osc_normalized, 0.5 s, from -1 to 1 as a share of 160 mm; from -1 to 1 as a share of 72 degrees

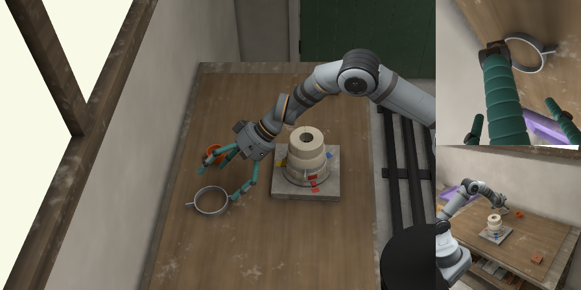R 759 138 118, 68 31 -66, -60 -28 -75, 128. Base. Camera 493 1037 1290, 18 -65 -74, -98 -13 -12

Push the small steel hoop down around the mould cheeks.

[0.096, 0.040, -0.128, 0.011, -0.011, -0.007, -1.00, 0.000, 0.000, 0.000]
